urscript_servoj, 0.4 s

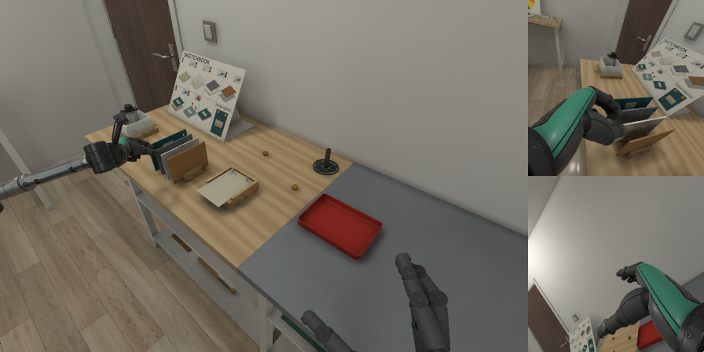R joints 20 31 63 122 97 -63 44, 401 -453 349, 62 78 11, 68 -60 42, 96, tips 15 -12 123, 21 106 124, 4 106 125, -13 107 122, -28 104 102. L joints 85 43 -64 101 20 -92 138, 693 225 147, 77 -19 -61, -24 -97 0, 14, tips 15 -32 124, 24 -62 125, 6 -61 125, -10 -41 66, -21 -39 59. Torso joints 168. Base. Camera 219 -438 638, 68 37 -63, 48 -88 -1
servoj([0.3431, 0.5461, 1.1064, 2.1262, 1.6910, -1.0964, 0.7721]) # right
rq_move(0) # right
set_thumb([0.015, -0.012, 0.123]) # right
set_index([0.021, 0.106, 0.124]) # right
set_middle([0.004, 0.106, 0.125]) # right
set_ring([-0.013, 0.107, 0.122]) # right
set_little([-0.028, 0.104, 0.102]) # right
servoj([1.4915, 0.7556, -1.1130, 1.7680, 0.3483, -1.6062, 2.4061]) # left
rq_move(217) # left
set_thumb([0.015, -0.032, 0.124]) # left
set_index([0.024, -0.062, 0.125]) # left
set_middle([0.006, -0.061, 0.125]) # left
set_ring([-0.010, -0.041, 0.066]) # left
set_little([-0.021, -0.039, 0.059]) # left
set_torso([0.168])
set_base([0.000, 0.000, 0.0000])

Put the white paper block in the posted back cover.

servoj([1.4835, 0.7418, -1.1176, 1.7457, 0.3342, -1.5985, 2.4138]) # left
set_thumb([0.015, -0.033, 0.124]) # left
set_index([0.024, -0.061, 0.125]) # left
